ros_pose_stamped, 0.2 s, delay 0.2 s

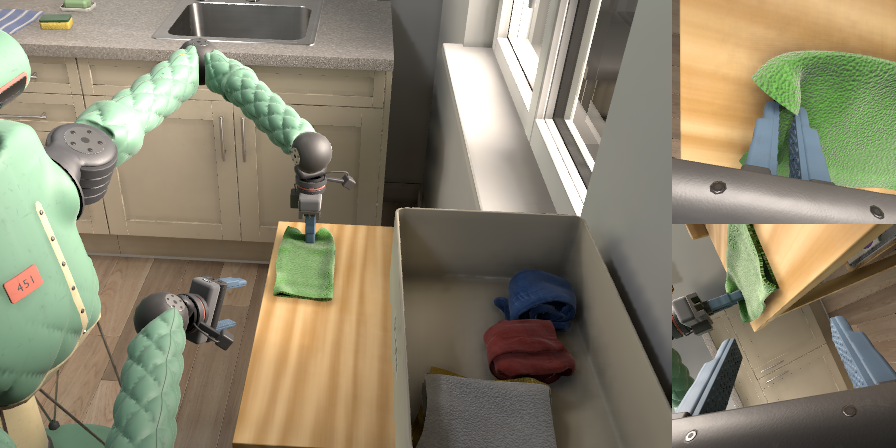R 433 164 59, 21 85 -48, -11 -46 -88, 74. L 480 480 17, 2 -8 -100, 26 -96 8, 10. Camera 897 -750 933, -23 79 -56, 96 29 3
right_pose: {position: {x: 0.4332, y: 0.1639, z: 0.0589}, orientation: {x: -0.853, y: 0.103, z: -0.060, w: 0.508}}
right_gripper: {position: 0.0739}
left_pose: {position: {x: 0.4803, y: 0.4802, z: 0.0168}, orientation: {x: 0.990, y: 0.134, z: 0.004, w: 0.041}}
left_gripper: {position: 0.0098}

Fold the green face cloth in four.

left_pose: {position: {x: 0.4830, y: 0.4705, z: 0.0399}, orientation: {x: 0.990, y: 0.134, z: 0.003, w: 0.039}}
left_gripper: {position: 0.0053}
